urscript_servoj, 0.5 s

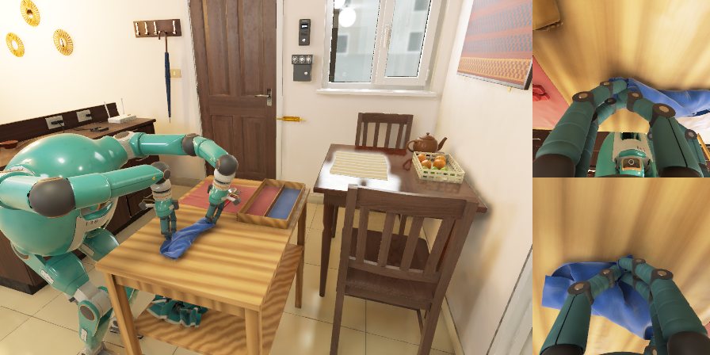R joints 128 50 -87 106 99 -80 -28, 473 -35 778, 0 0 -100, -35 94 0, 0, tips 0 -7 146, 12 5 147, -12 6 147. L joints 124 36 -79 53 -72 104 -45, 585 73 799, -33 0 -94, -1 -100 0, 0, tips 0 4 144, 12 -1 146, -12 5 143. Torso joints 293. Base. Camera 1064 -749 1356, -28 88 -39, 95 30 -1
servoj([2.2424, 0.8775, -1.5131, 1.8578, 1.7309, -1.4033, -0.4822]) # right
rq_move(255) # right
set_thumb([0.000, -0.007, 0.146]) # right
set_index([0.012, 0.005, 0.147]) # right
set_middle([-0.012, 0.006, 0.147]) # right
servoj([2.1586, 0.6363, -1.3810, 0.9274, -1.2521, 1.8142, -0.7893]) # left
rq_move(255) # left
set_thumb([0.000, 0.004, 0.144]) # left
set_index([0.012, -0.001, 0.146]) # left
set_middle([-0.012, 0.005, 0.143]) # left
set_torso([0.293])
set_base([0.000, 0.000, 0.0000])

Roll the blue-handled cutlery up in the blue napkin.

servoj([2.2800, 0.9504, -1.4757, 1.8496, 1.7981, -1.4662, -0.4532]) # right
set_thumb([0.000, 0.006, 0.140]) # right
set_index([0.012, -0.004, 0.143]) # right
set_middle([-0.012, -0.004, 0.143]) # right
rq_move(254) # left
set_thumb([0.000, -0.017, 0.131]) # left
set_index([0.012, 0.018, 0.135]) # left
set_middle([-0.012, 0.015, 0.137]) # left
